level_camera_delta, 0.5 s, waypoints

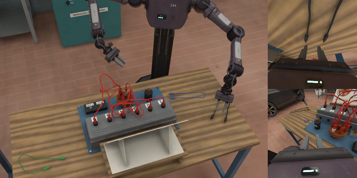R -65 1411 1446, 76 45 -47, -53 0 -85, 23. L 576 1519 1133, -19 87 -46, 93 0 -37, 34. Base. Camera 1590, 1 76 65, 100 -1 0

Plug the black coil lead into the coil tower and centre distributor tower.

R500500500 L471560505496518501496 B500500500
